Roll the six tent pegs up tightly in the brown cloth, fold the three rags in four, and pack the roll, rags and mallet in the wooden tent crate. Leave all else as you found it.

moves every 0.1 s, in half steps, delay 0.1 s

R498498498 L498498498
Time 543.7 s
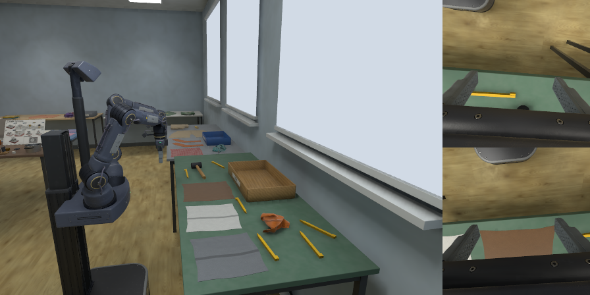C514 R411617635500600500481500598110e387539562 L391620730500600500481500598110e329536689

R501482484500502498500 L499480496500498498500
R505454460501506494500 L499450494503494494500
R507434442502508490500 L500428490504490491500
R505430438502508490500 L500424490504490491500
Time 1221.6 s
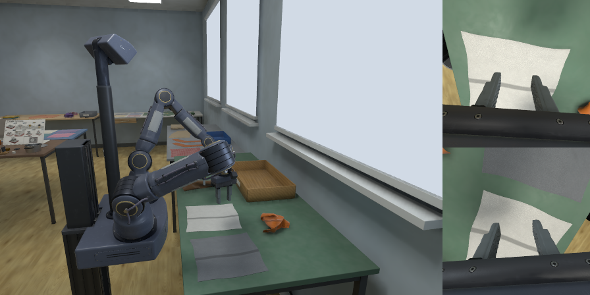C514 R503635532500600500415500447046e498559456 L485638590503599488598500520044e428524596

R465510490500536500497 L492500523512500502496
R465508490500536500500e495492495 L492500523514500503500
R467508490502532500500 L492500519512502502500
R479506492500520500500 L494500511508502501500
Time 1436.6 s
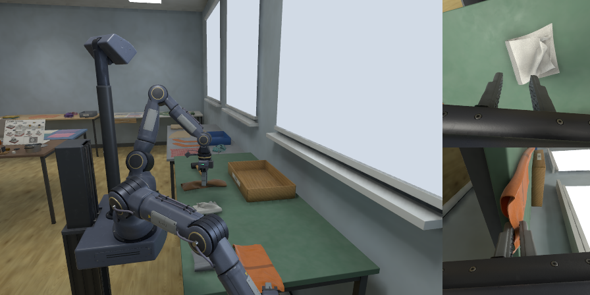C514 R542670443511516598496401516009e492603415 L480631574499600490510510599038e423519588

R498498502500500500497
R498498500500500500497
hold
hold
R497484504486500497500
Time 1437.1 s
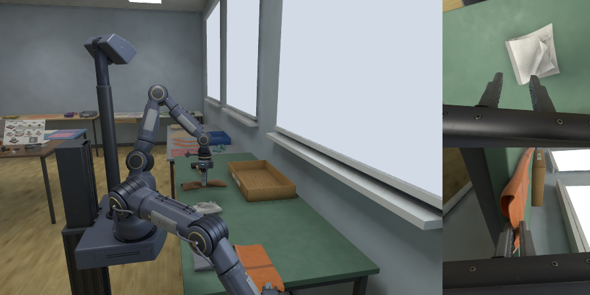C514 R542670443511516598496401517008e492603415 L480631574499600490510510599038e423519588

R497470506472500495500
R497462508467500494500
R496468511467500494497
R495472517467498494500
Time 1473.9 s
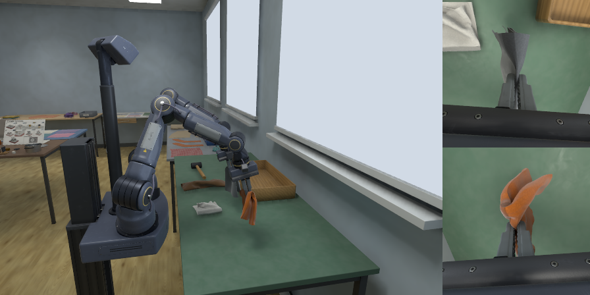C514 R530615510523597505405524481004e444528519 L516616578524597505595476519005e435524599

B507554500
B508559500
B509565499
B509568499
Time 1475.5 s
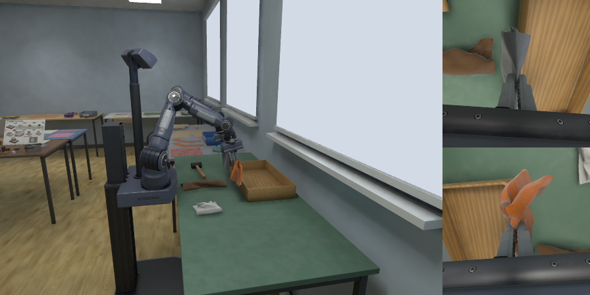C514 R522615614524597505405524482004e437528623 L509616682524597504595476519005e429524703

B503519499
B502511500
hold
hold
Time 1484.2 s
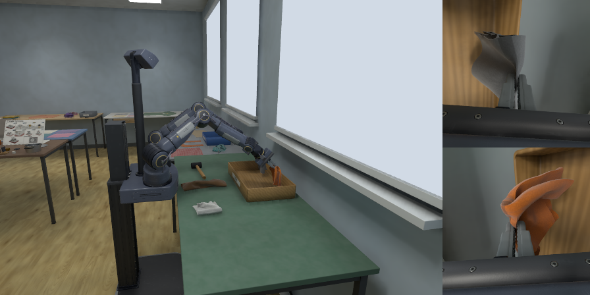C514 R585631639574566515435575486004e473553629 L571631707573566515565425513005e462548699

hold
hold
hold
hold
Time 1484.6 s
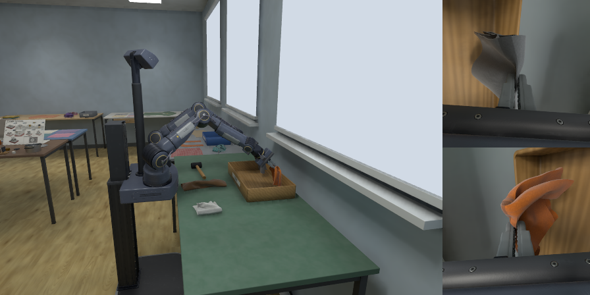C514 R585631639574566515435575486004e473553629 L571631707574566515565425513005e462548699

R494498499500498502500
R482494499492490509500 L510500500500500498500
R468488498483484517500 L522502502501500496500
R460486497478480522500 L530504505501500494500
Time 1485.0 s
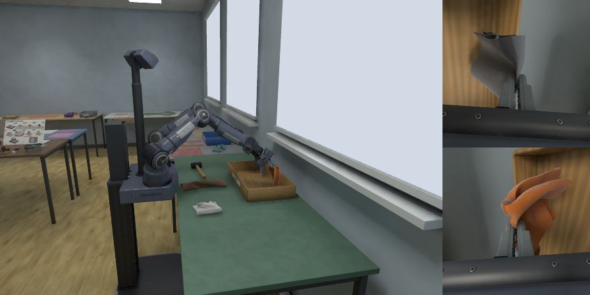C514 R584631639571568516434573483004e472552630 L572631707574566515564425513005e463549699

R458486498480478523500 L529504507501500494500
R458488496480478523500 L530504505503500494500
R458486496477478524500 L528504503503500494500
R458486496477478524500 L528504503501500494500
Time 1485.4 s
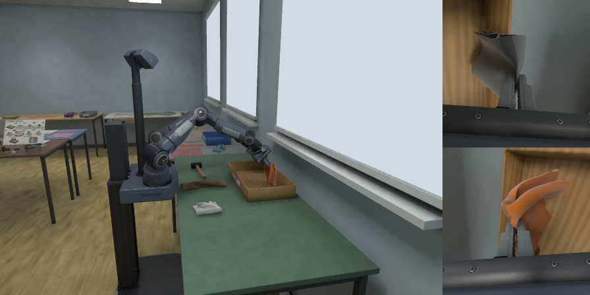C514 R575628639557581514427557462004e469551633 L578632708576563516562422513005e466554700

R460488497480476521500 L528504505501498494500
R470490497481472513500 L518508503
R480492496482468507500 L510512500500500498500
R486494497485466505500 L504516501
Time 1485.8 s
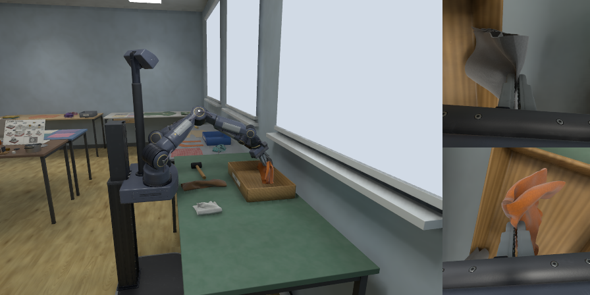C514 R568626638542590509429539441004e467550634 L584634709578561517559420512004e469560699

R486496497485464505500 L502516500
R487496496485464503500 L502516500
R487494496487466504500 L502514500
R484494497485466503500e507492483 L502516500
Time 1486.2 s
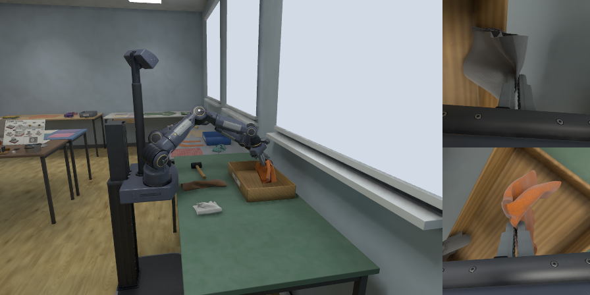C514 R565625638537593509446529421004e468549632 L586638710578561516559420512004e471563699

R484494497485466503500e506494487 L502516500
R486494497485464503500e505502495 L494512499
R487494496485464503500e503508507 L486508497500500500500
R487494496485466503500e503508507 L483506493
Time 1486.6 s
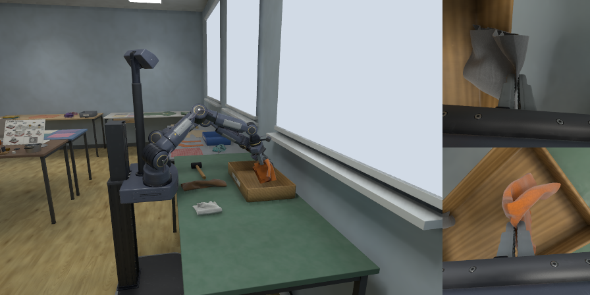C514 R563624637532594508468519407004e468547629 L586641710578561517559420512004e472566699

R488494498487466502500e504504503 L483506495500500502500
R492496499488464500500e503508507 L483508495
R496498497488464498500e503510507 L482508497
R498500500488462498500 L483508495
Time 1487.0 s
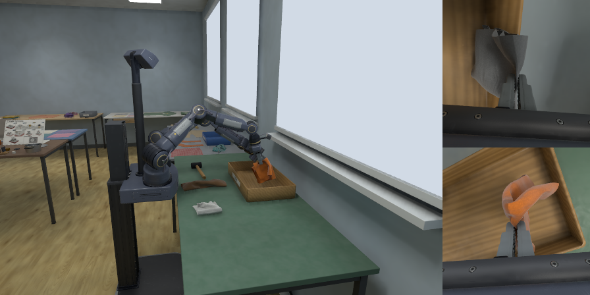C514 R561623637529596506492509401004e467547631 L583643709577561516560421512004e472564696

R498500500490464498500 L483508495500500502500
R498498498490464498500 L483512495
R498498500489464496500e504504501 L482514497
R498498500489464496500e501508508 L481516494
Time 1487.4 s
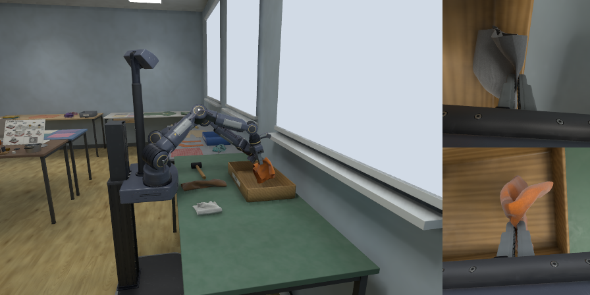C514 R561623637528596506520500402004e468547630 L580646709577562516561422513004e471563692

R496498499488464498500 L483514495500500502500
R496498497490464498500 L482514497
R498498500490464498500 L482516499
R500498498489464496500e503508507 L481516494
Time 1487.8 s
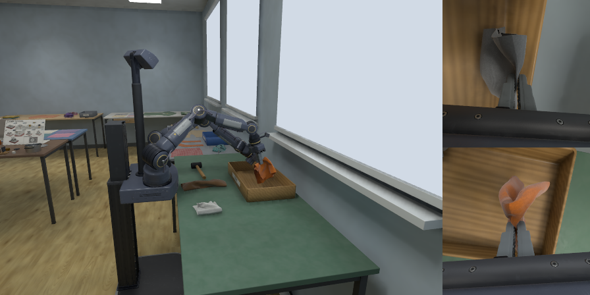C514 R561623637529596506545492411004e468547630 L577649708576563516562422513004e472563687

R502498498489464494500 L483514495
R504500499489464494500 L481516494500500502500
R506502499489464494500 L482516497
R506502499487464492500 L482516497
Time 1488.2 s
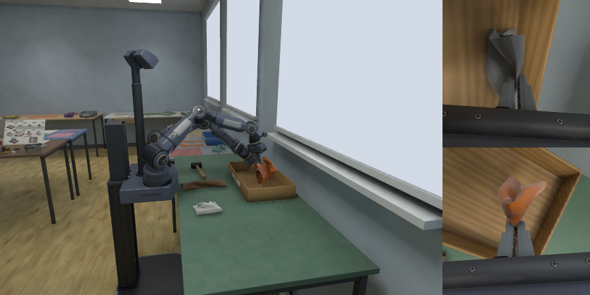C514 R562623637530595506567483427004e468547630 L573653707576564516562423513004e472564679

R506500499487464492500e503508507 L482516497502500502500
R506498499489466492500e502512511 L485514495
R506500499489464494500 L484514497
R506502499487464494500 L482516497
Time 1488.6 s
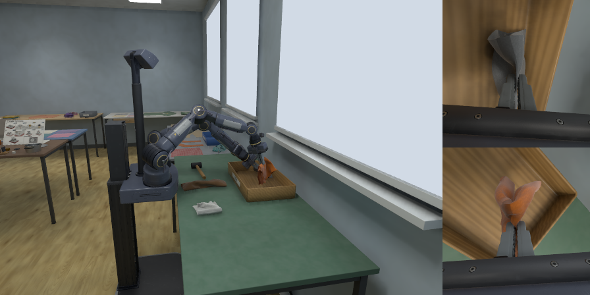C514 R564624636534594506582474449004e467548631 L570656706575565516563424513004e472566674

R507500497487466492500 L482516497500500502500
R506500499489464492500 L486514497
R508500499489464492500e507502497 L488510498
R516504499488468486500e502510509 L489508496
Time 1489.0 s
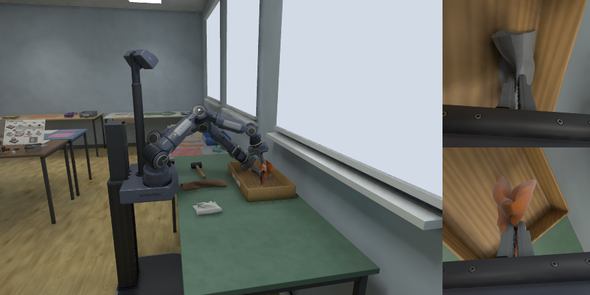C514 R565625636537593507590466475004e468547630 L567660706574565516564424513004e472568670

R524508500490472478500e502510509 L489508496
R526510501488474475500e504504499 L488508498
R528510501488474475500e508502491 L488508498
R529510499491474474500e513502486 L488508498
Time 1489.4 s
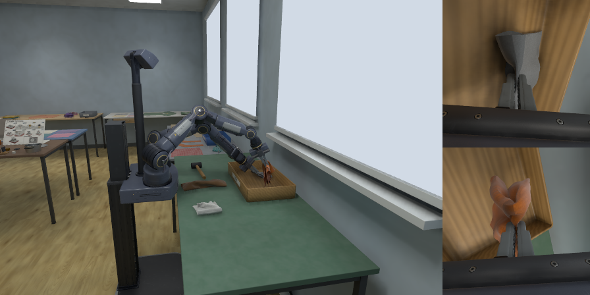C514 R570626637548588508588452498004e468548630 L565662705574566516564424513005e472570667

R529508499492476476500e513500482 L490508498
R516502499493484484500
L496500499
hold
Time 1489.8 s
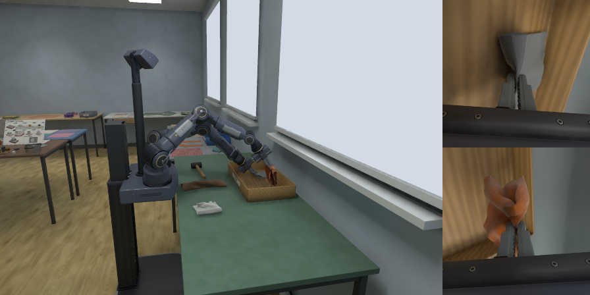C514 R576628636559580512578440516004e470548628 L564664705574566516564424513005e472571665

hold
hold
hold
R498500500
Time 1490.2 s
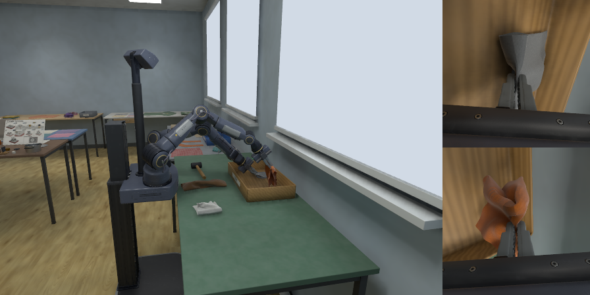C514 R576628637559580512578440516004e470548627 L564664705574566516564424513005e472571665

hold
hold
hold
hold
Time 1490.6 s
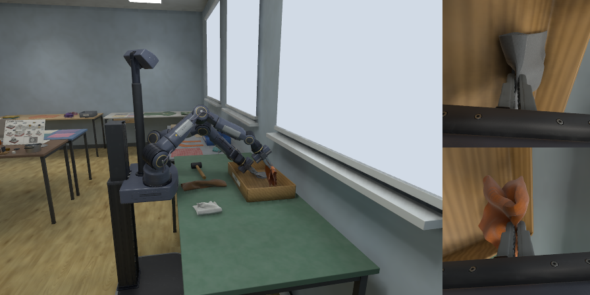C514 R576628637559580512578440516004e470548627 L564664705574566516564424513005e472571665

hold
hold
hold
hold
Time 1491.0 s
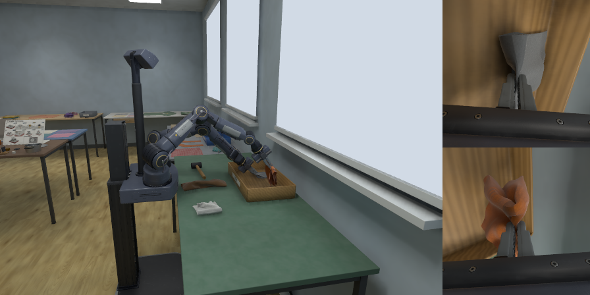C514 R576628637559580512578440516004e470548627 L564664705574566516564424513005e472571665

hold
L490500498498500502500
L484502497
L488502500
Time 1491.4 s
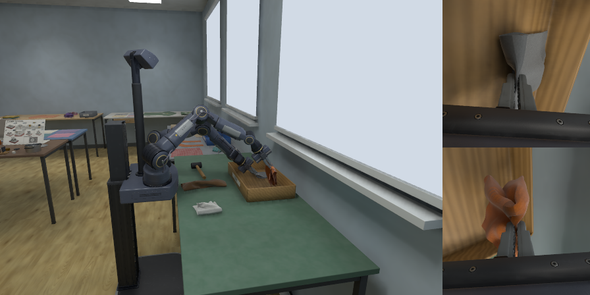C514 R576629637559580512578440516004e470548627 L563664705574566515565425513005e472571665

hold
L498500500
hold
hold
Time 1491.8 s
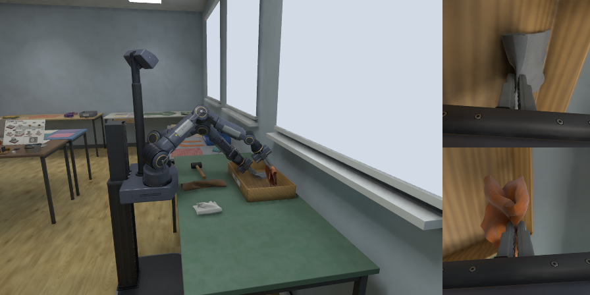C514 R576628637559580512578440516004e470548627 L562665705573566515565425514005e472571664

L498496500500500500510
L498494500500500500518
hold
L496496499
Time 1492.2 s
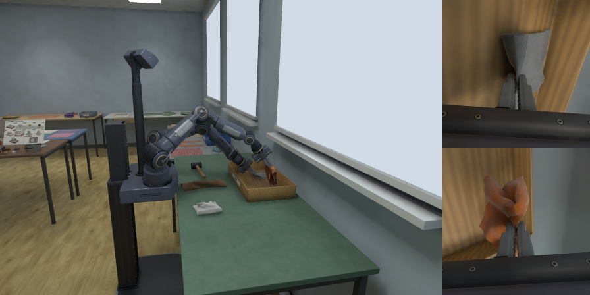C514 R576628637559580512578440516004e470548627 L562664705573566515565425514005e472570665

hold
L496494499
L490488498
L480482496
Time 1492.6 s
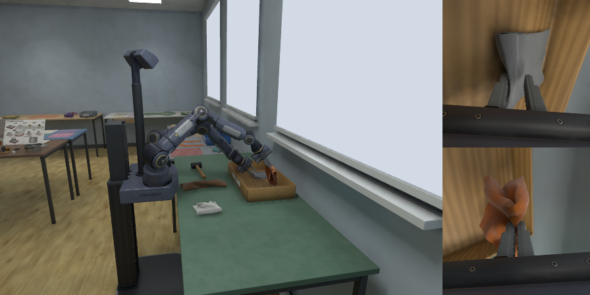C514 R576628637559580512578440516004e470548627 L562664705573566515565425514023e472570665

L474478495
L475478493
L475478493
L477480494e488484486
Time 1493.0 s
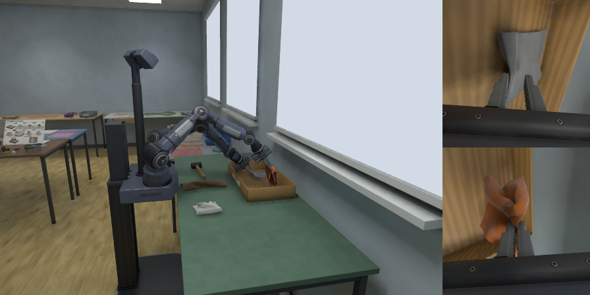C514 R576628637559580512578440516004e470548628 L557660704573566515565425514023e469566662

L484486497e494492491
hold
R498500500
hold
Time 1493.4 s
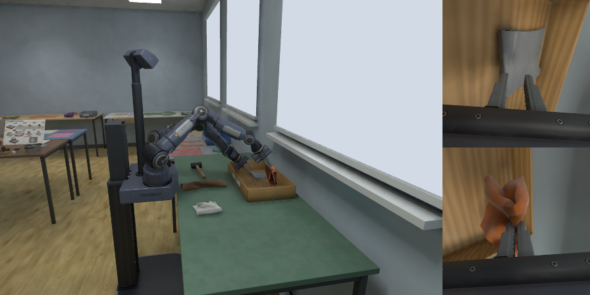C514 R576628637559580512578440516004e470548627 L554657703573566515565425514023e467563659

hold
hold
R518502503501500492500 L496496499500500502503
R537506509505498485500 L496492499499500504504
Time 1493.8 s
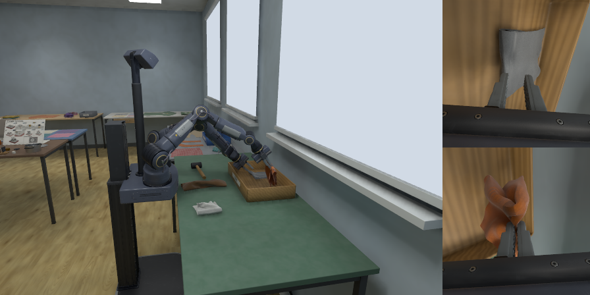C514 R577629637560579512578439516004e470548627 L554657703573567515565425514023e467563659

R547510511505498483500 L496490499499500506500
R547510511504500480500 L496490501499500506506
R548510513504500480500 L496488499499500504500
R547508511504498480500 L496488499499500504503
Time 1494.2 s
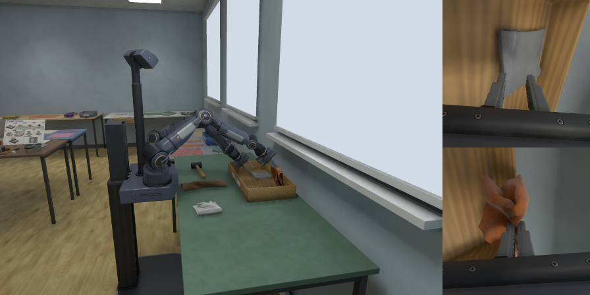C514 R587631639569571514569429514004e475553626 L554655703570569515568428514029e467559664

R547508509506498481500 L494490499499500504500
R543508510505500483500 L494490499499500504500
R527510507502500488500 L494492499499500506500
R511514504 L496488501499500506504
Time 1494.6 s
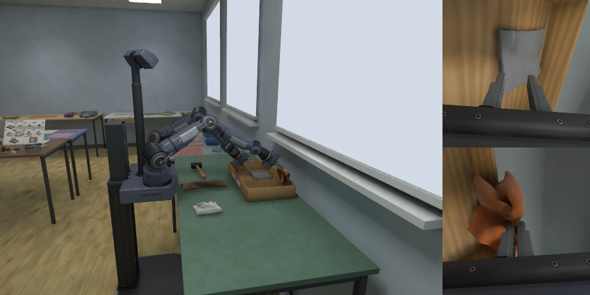C514 R597634641577561517560421512004e481560623 L553654703568572514570430514032e466554669

R504516501 L496488501497500506500
R502516500 L494490499
R504516501 L494492499499500504500
R504516501 L493492495499502506505
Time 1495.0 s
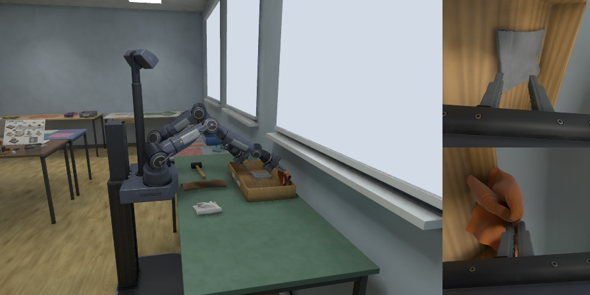C514 R598637642578560517559420512004e484564623 L553652703566574513573433515036e464549680

R502516500 L496488499499500506500
R502514500 L496488501499500504500
R494512499 L496490499499500504500e493500558
R486510497 L498488500499500504500
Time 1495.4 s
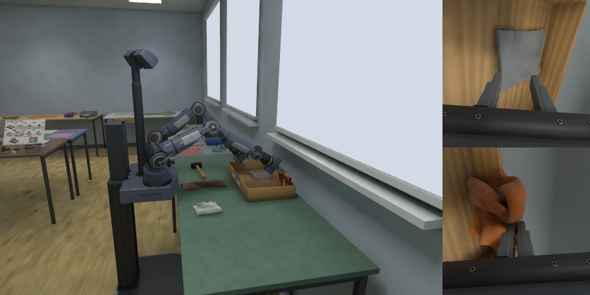C514 R599641642578560517559420512004e485567623 L552650703563577513575436516041e462547691

R482508497500500502500 L500486502499500504500
R485506495 L498488500499500506500
R483506495 L498488502499500506500
R483506495500500502500 L498488502499500504500
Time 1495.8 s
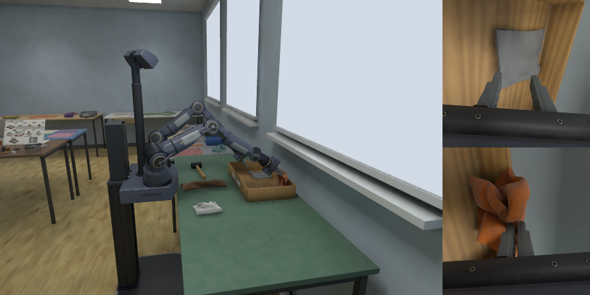C514 R597643641577561516560421512004e485566622 L553647704560579513578439516041e461547702

R483508495 L498490500499500504500
R484508497 L498488500497502506500
R485512495 L500488500
R483514495500500502500 L500488502499500504500
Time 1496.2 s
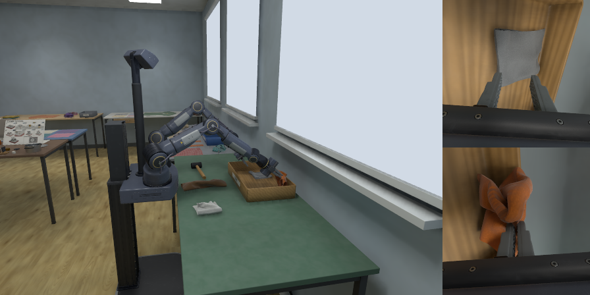C514 R593645641577562516561422513004e485564620 L553645704557581511580442516041e459547707

R483516495 L498488500499500506500
R483514495 L498488500499500506500
R483516495 L500488502
R483514495500500502500 L500488500499500504500
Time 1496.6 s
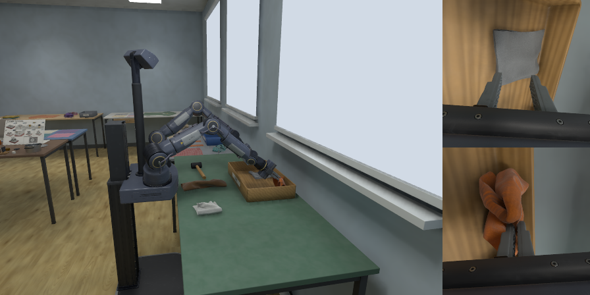C514 R590649640576563516561422513004e485563618 L553643704554584511582445517041e459548711

R483514495 L500488500499500504500
R482514497 L500488502499500506500
R482516497 L498488500
R482516497500500502500 L498488500499500504500
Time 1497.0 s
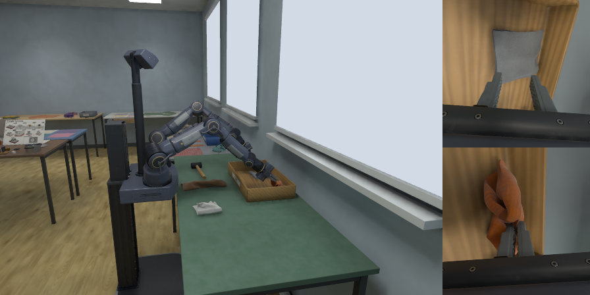C514 R587652639576564516562423513004e486562615 L553640705551586510584448517041e458548713

R483516495 L500486500499500504500
R485514495 L500488502499500506500
R483516495 L500488502499500506500
R484516497 L498488500499500504500
